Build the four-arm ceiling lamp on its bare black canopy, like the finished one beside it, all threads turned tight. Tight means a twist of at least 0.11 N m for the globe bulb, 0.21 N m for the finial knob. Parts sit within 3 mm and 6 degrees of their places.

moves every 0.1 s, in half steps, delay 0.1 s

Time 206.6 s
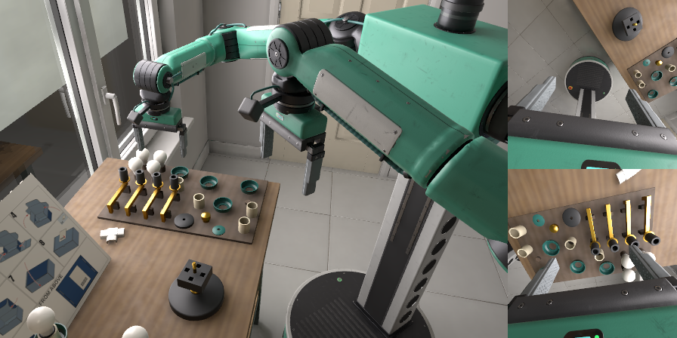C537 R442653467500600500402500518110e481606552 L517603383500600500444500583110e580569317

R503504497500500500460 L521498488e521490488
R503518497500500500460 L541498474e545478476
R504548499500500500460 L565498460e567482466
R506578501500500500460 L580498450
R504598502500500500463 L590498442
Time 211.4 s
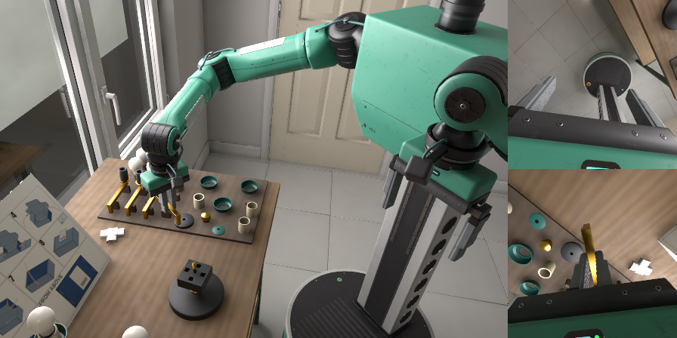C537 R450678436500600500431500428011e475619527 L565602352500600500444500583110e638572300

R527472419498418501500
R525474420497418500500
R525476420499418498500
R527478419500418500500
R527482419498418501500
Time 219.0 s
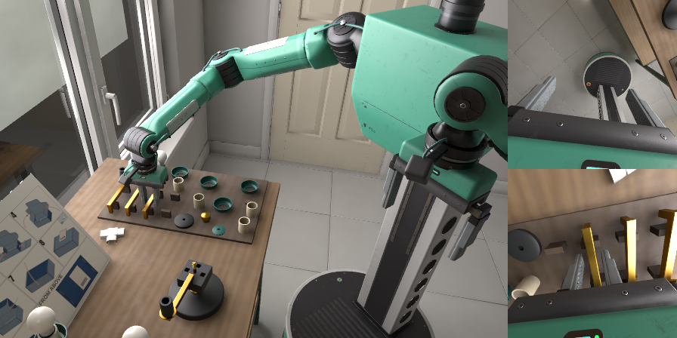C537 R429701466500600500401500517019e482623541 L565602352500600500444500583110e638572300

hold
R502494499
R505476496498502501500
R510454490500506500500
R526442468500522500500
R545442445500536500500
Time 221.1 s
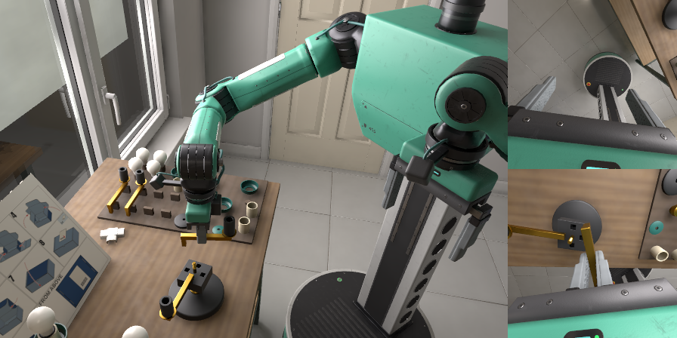C537 R478668401500600500503500600011e478631494 L565602352500600500444500583110e638572300

R545532448500536500500e515508446
R526546471499520498500
R509548492499508498500
R500530503
R501510504
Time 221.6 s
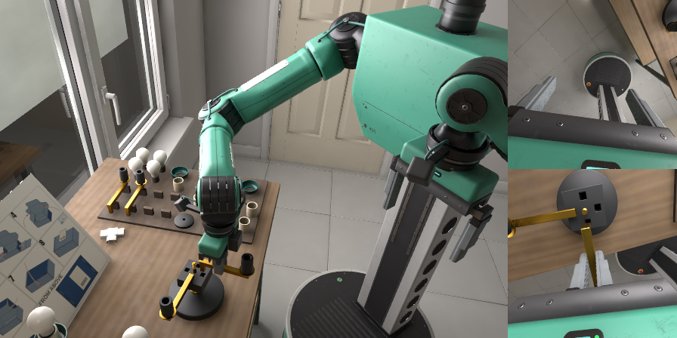C537 R488677389500600500530500595011e482634482 L565602351500600500444500583110e638572300

hold
hold
hold
R500498503
R499498506
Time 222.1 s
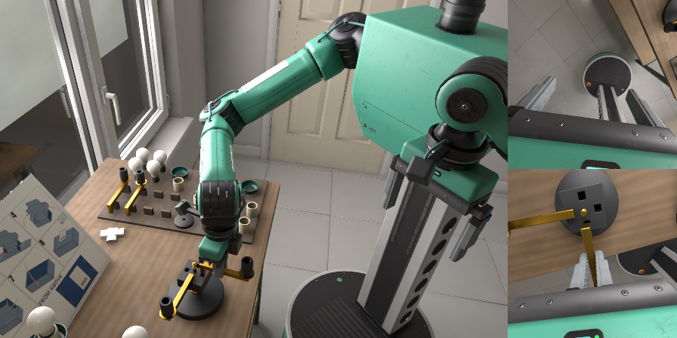C537 R488679389500600500530500595011e482635482 L565602352500600500444500583110e638572300

R499498506
hold
R500498503
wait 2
R501500502
R500502500500502500500
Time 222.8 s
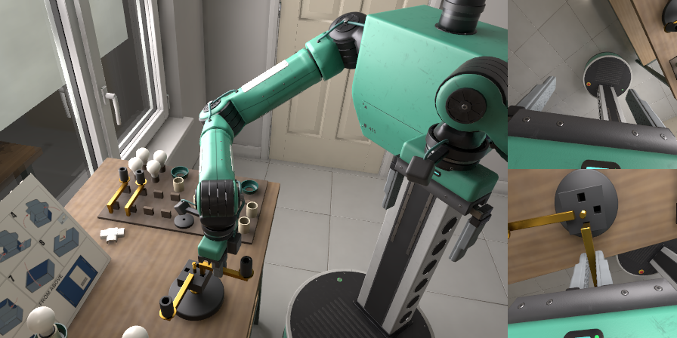C537 R488679389500600500530500595011e482635483 L565602352500600500444500583110e638572300

R498508501
R500514503
R501524504
R501530504
R500526503
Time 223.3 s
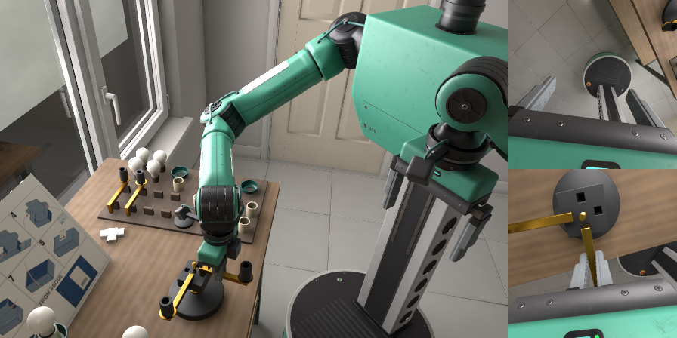C537 R488683389500600500531500595011e483636483 L565602352500600500444500583110e638572300

R500516503
R500506503
hold
hold
R500502503500500500517
hold
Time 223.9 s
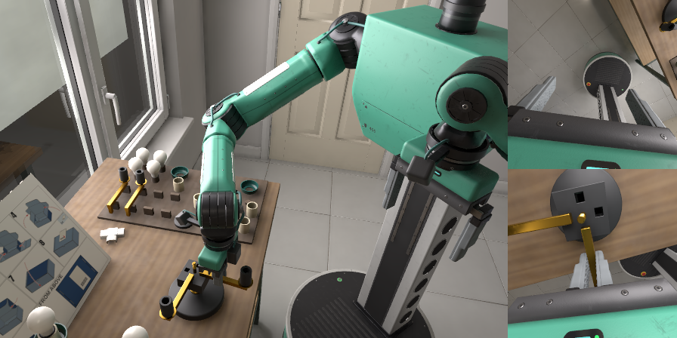C537 R488686389500600500531500595011e484637483 L565602352500600500444500583110e638572300

hold
hold
R498482507500498500500
R491456515500494500500
R474438532498482501500
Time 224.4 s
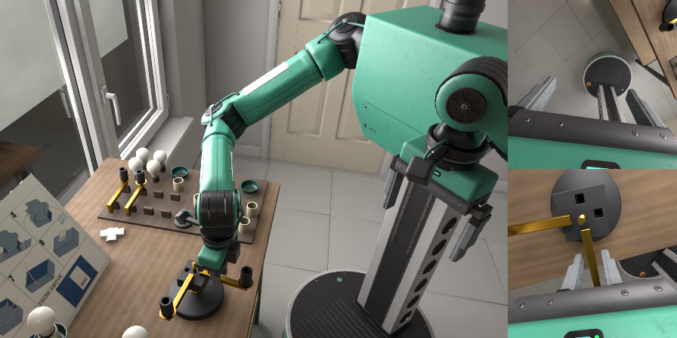C537 R487684389500600500530500595028e483637483 L565602352500600500444500583110e638572300

R455438552498468501500
R437448572500458500500
R428464582500452500500
R423478586500450500500
R424488588500448500500
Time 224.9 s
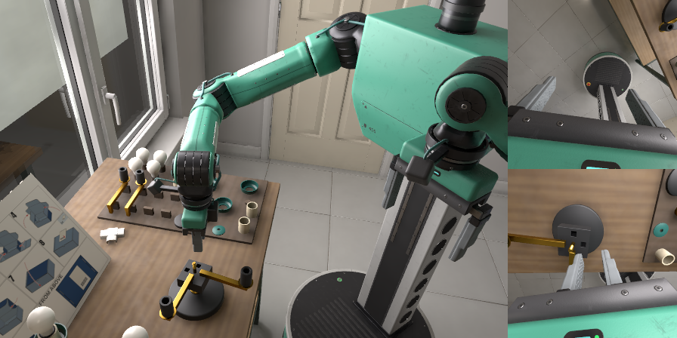C537 R473672405499600500496500600028e476628497 L565602352500600500444500583110e638572300

R426494586500448500500
R423500586500448500500
R423506586500448500500
R423510586500446500500
R426512586501446502500
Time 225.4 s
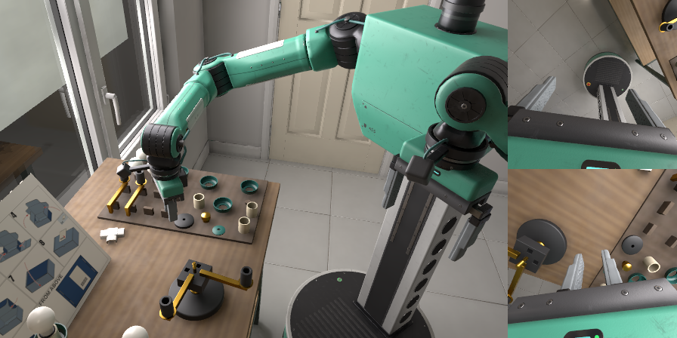C537 R452672428500600500451500587028e473620518 L565602352500600500444500583110e638572300

R426516586501448502500
R427520585500448500500
R426524584500448500500
R426526584498450501500
R428530582500450503500
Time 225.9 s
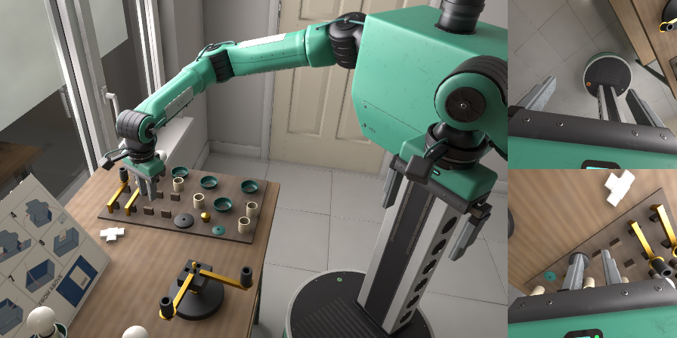C537 R432678450501600500416501555028e475615532 L565602352500600500444500583110e638572300

R431538580501452502500
R436546573501454502500
R450550559500464500500
R472550536500478500500
R490538516500490503500
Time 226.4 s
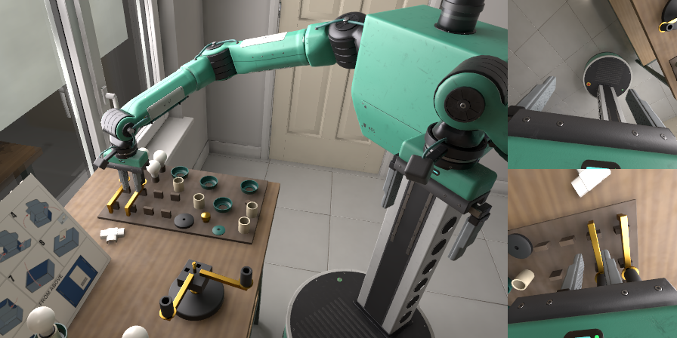C537 R416689468501600500402501520028e477615537 L565602352500600500444500583110e638572300

R499516506500496503500
R501502502
hold
hold
R503510497
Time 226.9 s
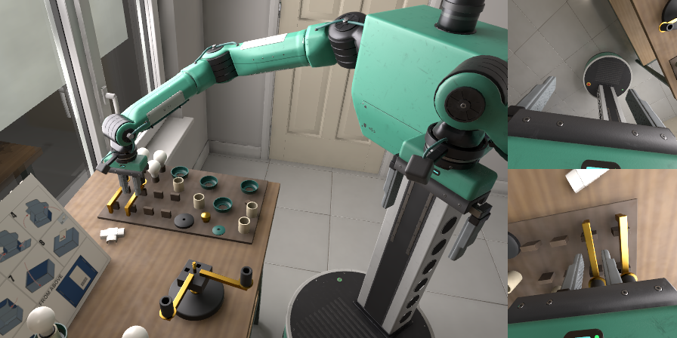C537 R415693469500600500401500517028e477617536 L565602352500600500444500583110e638572300

R506522495
R506530498
R503526500
R503518500
R503508500
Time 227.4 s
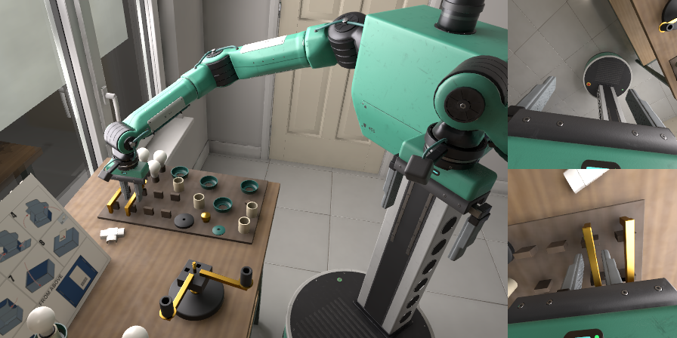C537 R415700468500600500401500517028e477619535 L565602352500600500444500583110e638572300

hold
R501498502500500500472
hold
hold
hold
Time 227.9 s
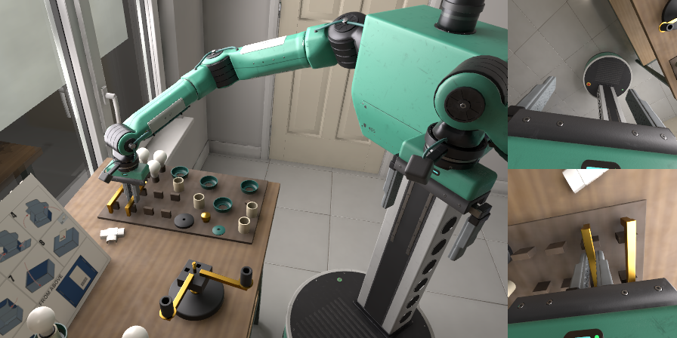C537 R415701468500600500401500517012e478620534 L565602352500600500444500583110e638572300

R502494499
R505472496500498500500
R508448488500492500500
R523434465500480500500
R540434439500464500500
R551444420500454500500
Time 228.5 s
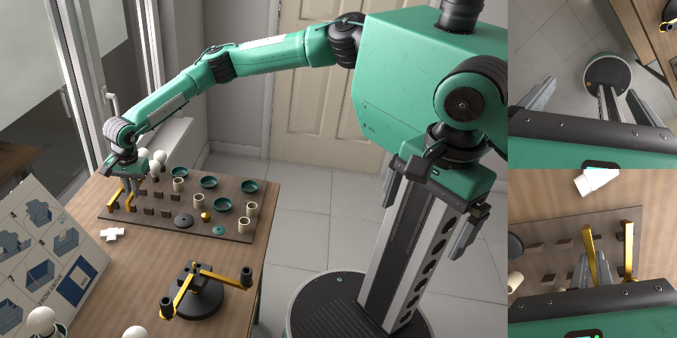C537 R417692465500600499400500510011e477617536 L565602352500600500444500583110e638572300

R554452412500450500500
R558460406500446500500
R558464406500444500500
R559468408502444499500
R561472407500446500500
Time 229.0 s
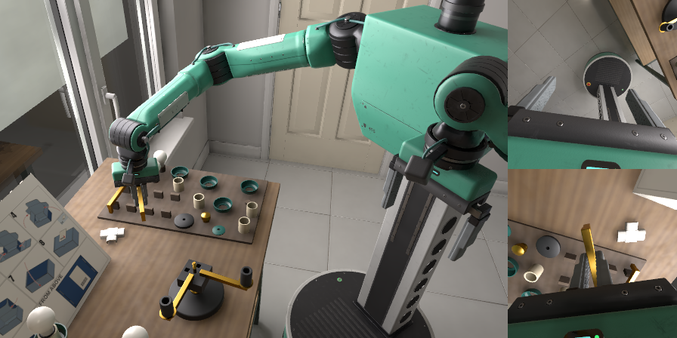C537 R431680442500600500407500464011e473615526 L565602352500600500444500583110e638572300

R561476404500446500500
R561478404499444498500
R561482404499444498500
R559488405500444500500
R557496409500446500500
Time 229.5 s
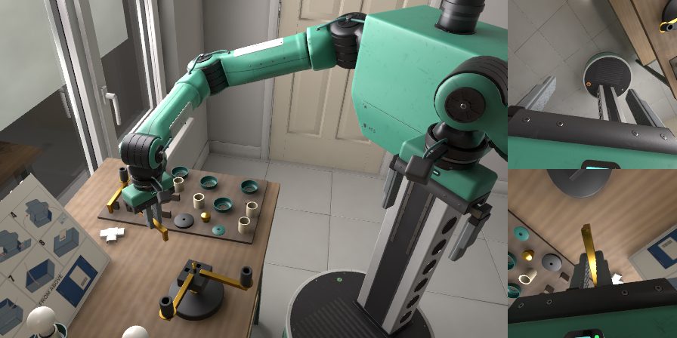C537 R446674417500600500436500423011e471615508 L565602352500600500444500583110e638572300

R552502419498452501500
R538518446498466501500
R520526471500482500500
R508518491499492498500
R503506500
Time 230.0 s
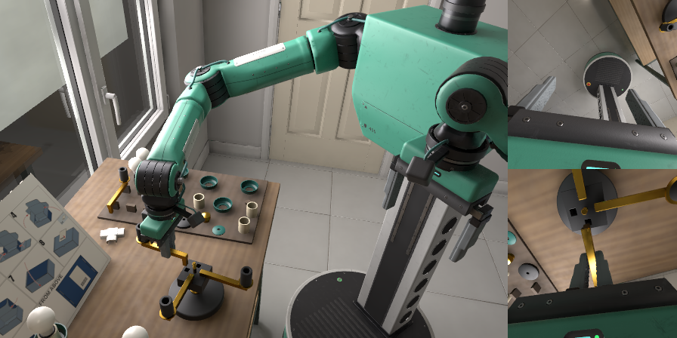C537 R457677399500600500468500405011e472616492 L565602352500600500444500583110e638572300

hold
hold
R503502503501502502500
R503506503
R503512503
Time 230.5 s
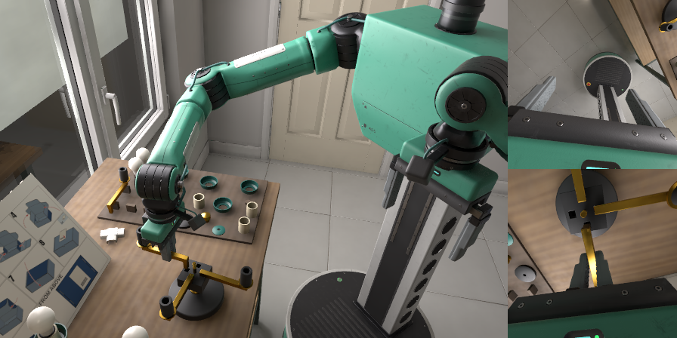C537 R458678398500600500469500405011e472617491 L565602352500600500444500583110e638572300

R501514502
R501522502
R501530504
R501526504
R501516504
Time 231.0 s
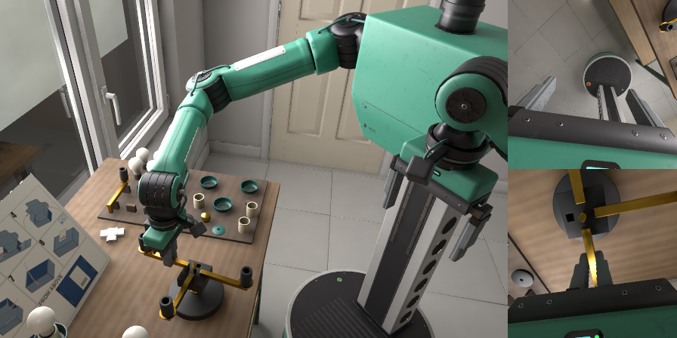C537 R458684398500600500469500405011e473619491 L565602352500600500444500583110e638572300

R501508504
hold
hold
R501502504500500500517
hold
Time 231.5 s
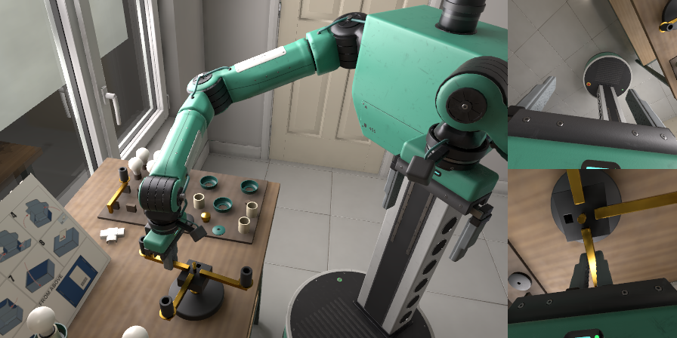C537 R458686398500600500469500405011e473620491 L565602352500600500444500583110e638572300

hold
hold
R503480500
R503452500
R495428507500504500500
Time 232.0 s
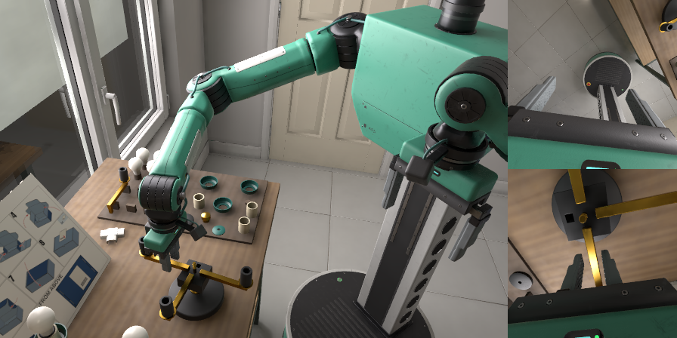C537 R458684398500600500469500405028e473620491 L565602352500600500444500583110e638572300

R484420521500510500500
R469426541500522500500
R454442564500534500500
R441462579500544500500
R434480587500548500500
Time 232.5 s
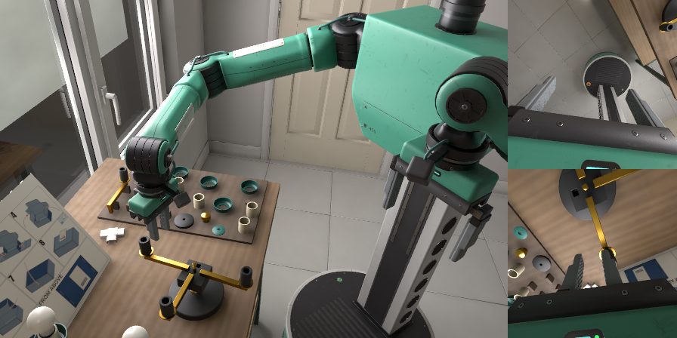C537 R450667408500600500451500413028e470612499 L565602352500600500444500583110e638572300

R433492588500548500500
R434502590500548500500
R436510589500550500500
R434516587501550502500
R434520587501548502500
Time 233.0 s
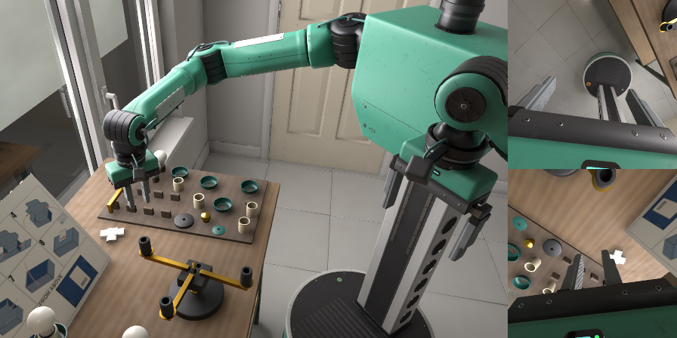C537 R432667431500600500418500443028e470610516 L565602352500600500444500583110e638572300

R434522587500548500500
R436526586500548500500
R437530585501546502500
R439538583501546502500
R439542581500544500500
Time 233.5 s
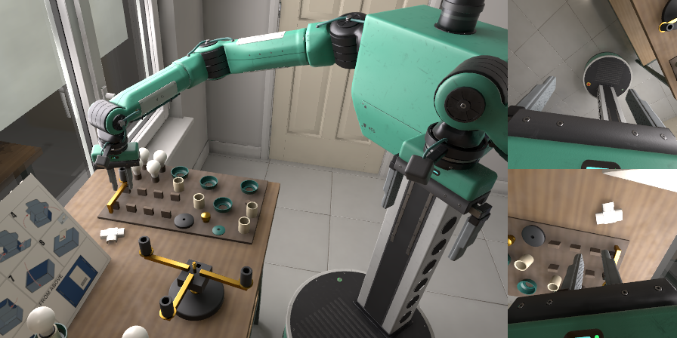C537 R415674453500600500401500483028e472610527 L565602352500600500444500583110e638572300

R445548576500542500500
R450556569501538502500
R464558550501528502500
R483554527501514502500
R496540508500504503500
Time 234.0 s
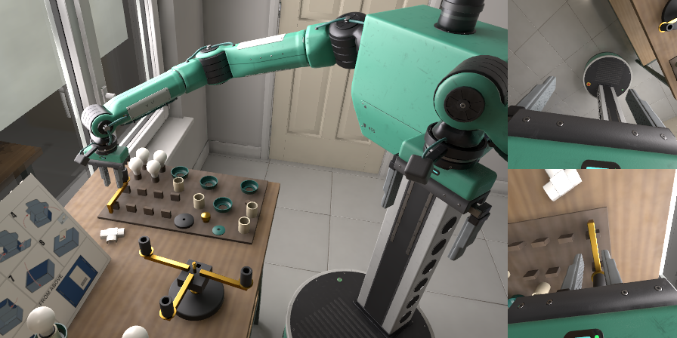C537 R402689470501600500401501516028e474615528 L565602352500600500444500583110e638572300

R501518502
hold
hold
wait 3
R503496497
hold
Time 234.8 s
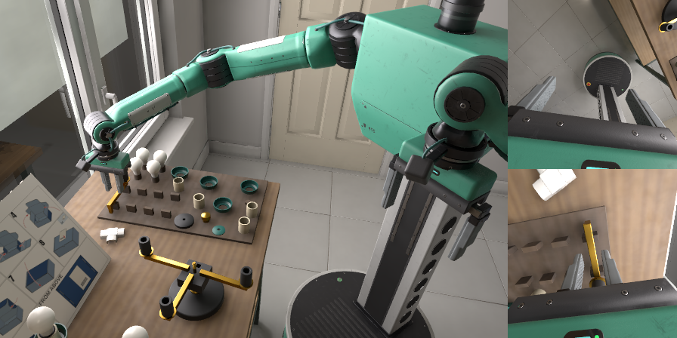C537 R401693470500600500401500517028e474617527 L565602352500600500444500583110e638572300

hold
hold
R503510503
R503524503
R503532503
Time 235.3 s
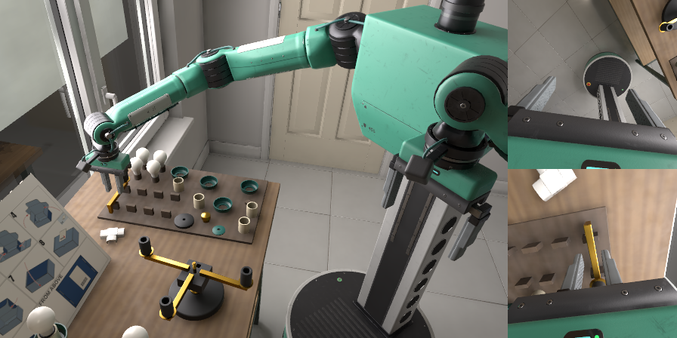C537 R402695470500600500401500517028e474617527 L565602352500600500444500583110e638572300

R503528500
R503518500
R501508502
hold
hold
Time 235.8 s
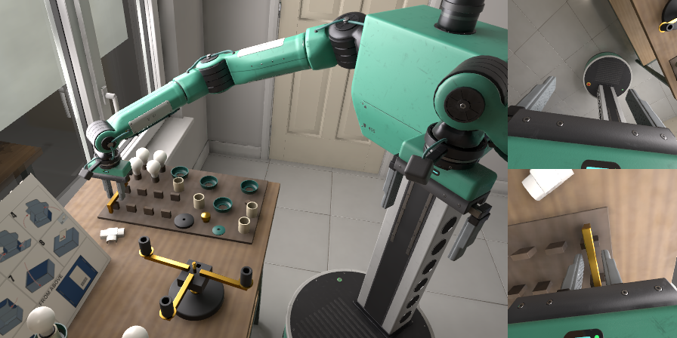C537 R401700470500600500401500517028e475620525 L565602352500600500444500583110e638572300

R503498500500500500472
hold
hold
hold
R503494500
R504474499
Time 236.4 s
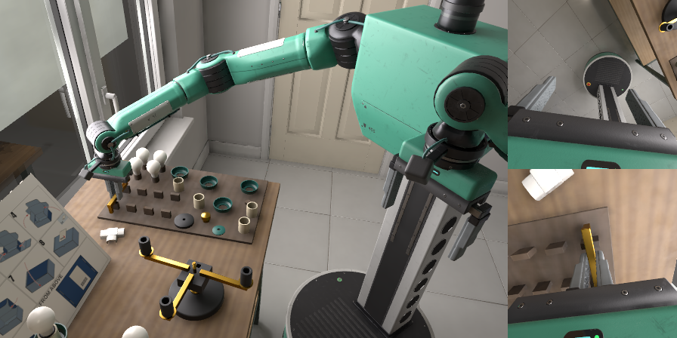C537 R402700470500600500401500517011e475620524 L565602352500600500444500583110e638572300

R511454494
R531442478500502500500
R554442459500504500500
R568446444500504500500
R576456438499504498500
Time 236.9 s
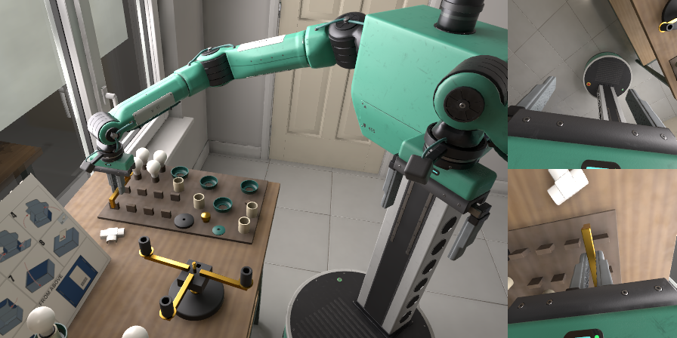C537 R407690466499600500402499518011e475616530 L565602352500600500444500583110e638572300

R581464434500504497500
R582468433500504497500
R584470432499504498500
R583474434500504500500
R583476434500504500500
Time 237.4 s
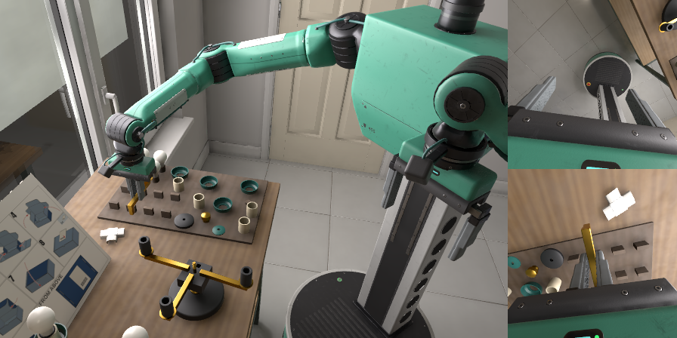C537 R428681449500600500402500522011e474615530 L565602352500600500444500583110e638572300

R583478434499506498500
R584480432499506498500
R583482434
R585484433502504499500
R585486433
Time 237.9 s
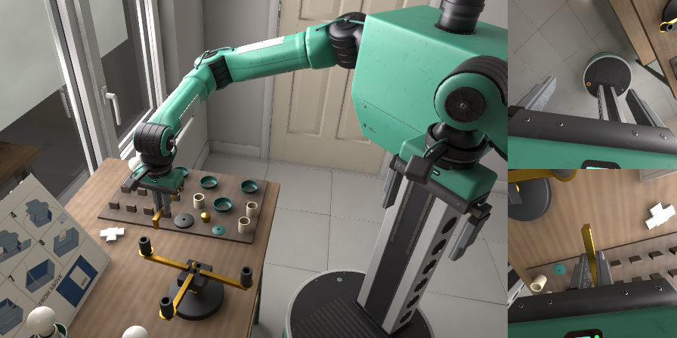C537 R449675431500600500403500526011e473617523 L565602352500600500444500583110e638572300

R585490433500504500500
R583494434500506500500
R579500438
R571508445499504498500
R549518462
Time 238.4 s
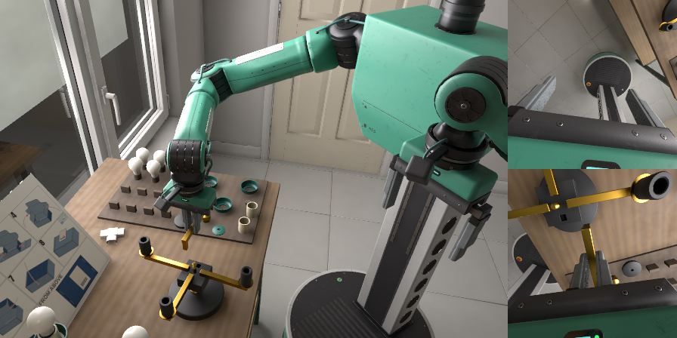C537 R471674414500600501405499530011e473622508 L565602352500600500444500583110e638572300

R527524483
R510518497
hold
hold
R501498502
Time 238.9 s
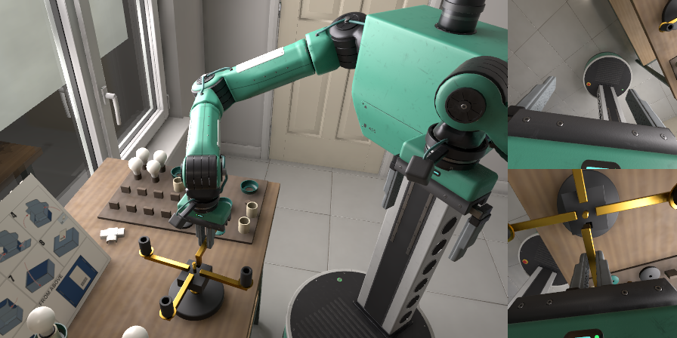C537 R478678408500600500405500531011e474625502 L565602352500600500444500583110e638572300

hold
hold
hold
R501498504
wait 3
R498502501
R497506503
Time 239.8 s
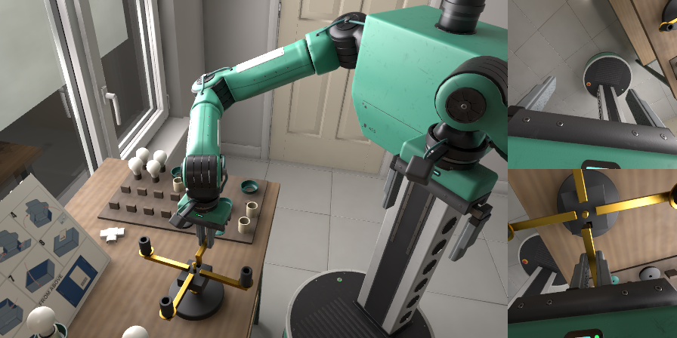C537 R478678408500600500405500531011e474625503 L565602352500600500444500583110e638572300

R498510504
R500514503
R500524503
R501530502
R501526502
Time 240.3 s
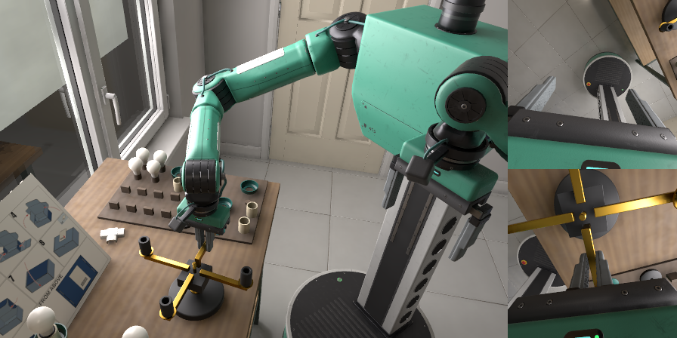C537 R477682408500600500405500531011e475627503 L565602352500600500444500583110e638572300

R500516503
R500508503
hold
hold
hold
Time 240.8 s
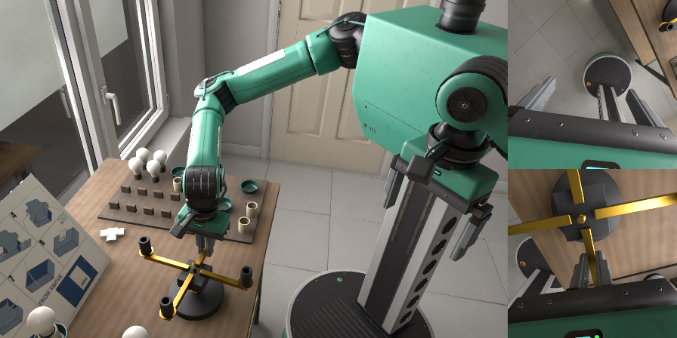C537 R477686408500600500405500531011e476628503 L565602352500600500444500583110e638572300

R500504503500500500517
hold
hold
hold
R503478503
R501448504
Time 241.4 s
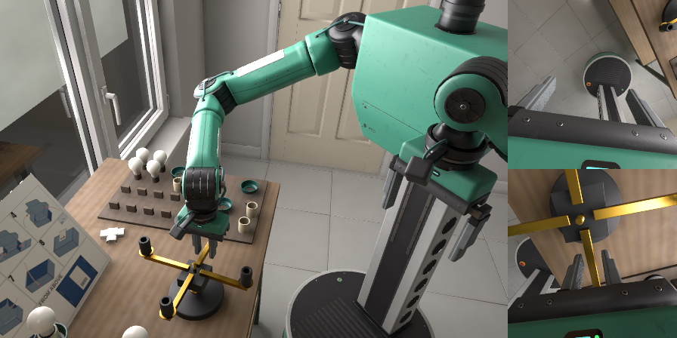C537 R477687408500600500405500531028e476628503 L565602352500600500444500583110e638572300

R493424516500506500500
R483414540502516499500
R471422562500526500540
R463444582500532500540
R458470594500536500533
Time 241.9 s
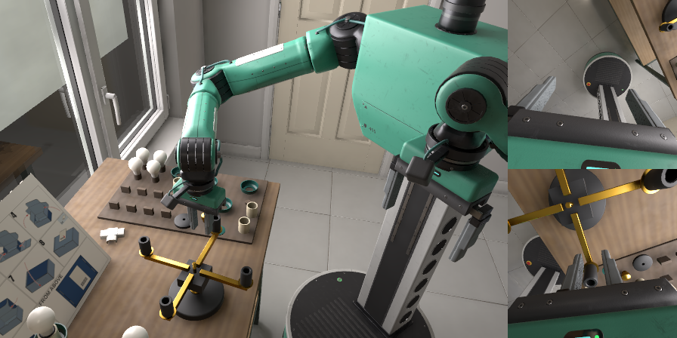C537 R474669416500600500409500541038e473621510 L565602352500600500444500583110e638572300

R456494598502540499500
R456516595502540499500
R458536594500538500500
R460554587501534502500
R465570578501530502500
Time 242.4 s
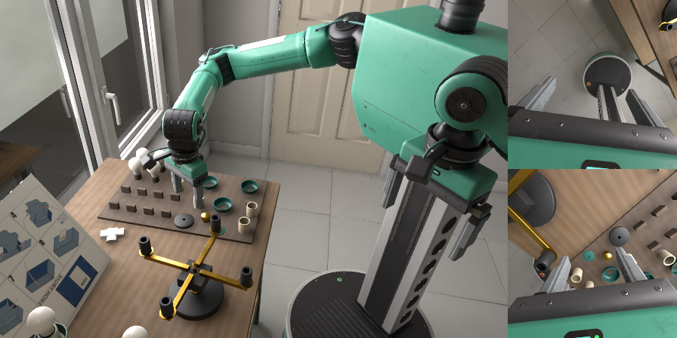C537 R462670440500600500428500569071e476618533 L565602352500600500444500583110e638572300

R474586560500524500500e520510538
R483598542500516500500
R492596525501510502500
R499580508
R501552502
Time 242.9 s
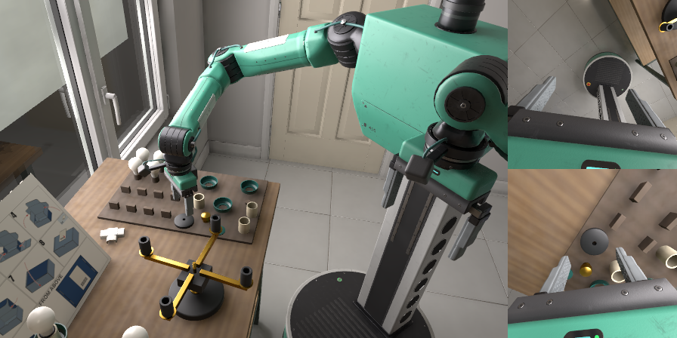C537 R455693454500600500443500582071e482622543 L565602352500600500444500583110e638572300

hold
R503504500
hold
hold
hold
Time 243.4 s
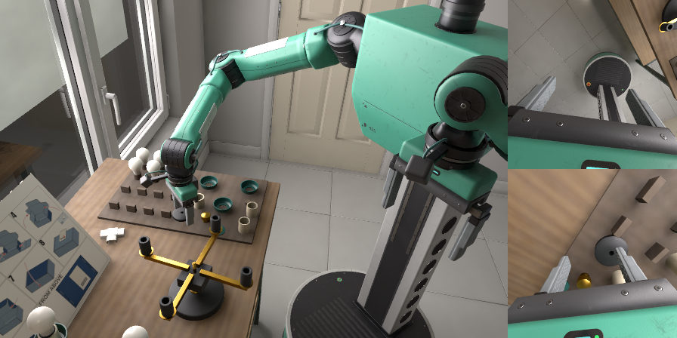C537 R455700454500600500443500582071e483624542 L565602352500600500444500583110e638572300

hold
R502496499
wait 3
R499474508
R495456517
R490466529
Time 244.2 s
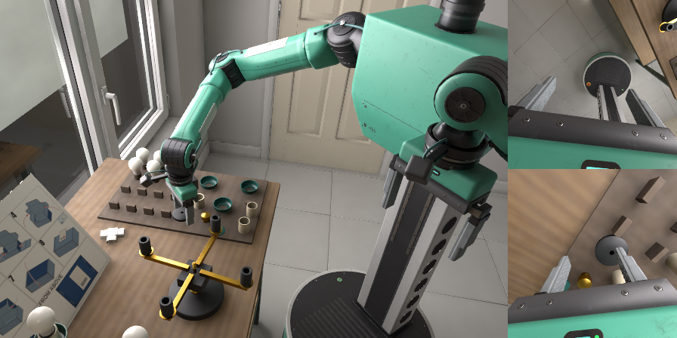C537 R455698454500600500443500582071e482624542 L565602352500600500444500583110e638572300

R489494537500502500500
R491522533
R493538523
R498530510
R500510503
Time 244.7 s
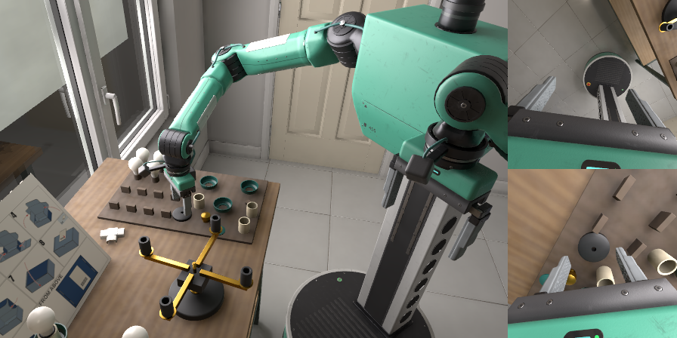C537 R453698462500600500444500583071e484621547 L565602352500600500444500583110e638572300

hold
hold
R503510500
R503522500
R504528499
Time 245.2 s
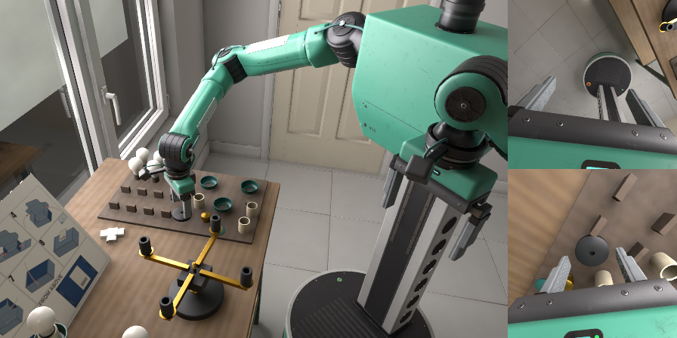C537 R452702462500600500444500583071e484622547 L565602352500600500444500583110e638572300

R503524500
R501516502
R501508502
hold
hold
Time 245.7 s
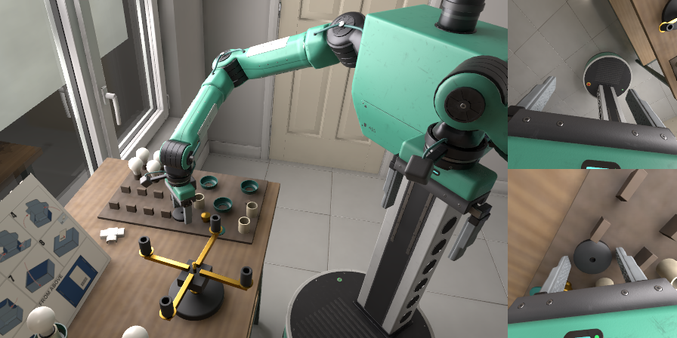C537 R453706462500600500444500583071e485625546 L565602352500600500444500583110e638572300

R501498502500500500481
hold
hold
hold
R502494499
R504474492500500500495
